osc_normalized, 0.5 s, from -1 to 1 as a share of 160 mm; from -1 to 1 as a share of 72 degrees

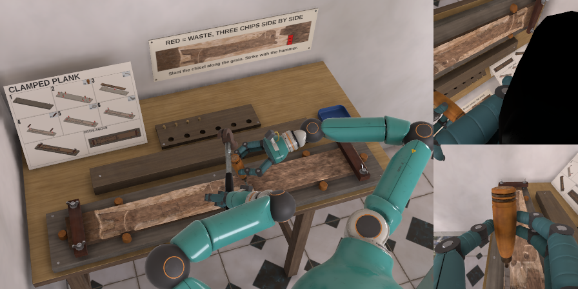R 497 -224 200, 52 79 -33, 84 -54 2, 24, tips 0 -22 145, 12 20 146, -12 19 146. L 460 -51 260, 81 5 -58, 42 64 64, 0, tips 0 4 140, 12 33 61, -12 31 56. Base. Camera -6 528 1376, 40 -50 -77, -78 -62 0

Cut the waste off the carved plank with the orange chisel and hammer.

[0.000, 0.000, 0.000, 0.000, 0.000, 0.000, 0.85, 0.000, 0.000, 0.000, 0.000, 0.000, 0.000, 0.000, 0.000, 0.000, 0.129, 0.179, 0.693, -0.216, -0.155, 0.078, 1.00, 0.000, 0.000, 0.000, 0.000, 0.000, 0.000, 0.000, -0.019, 0.012, 0.000, 0.000, 0.000]
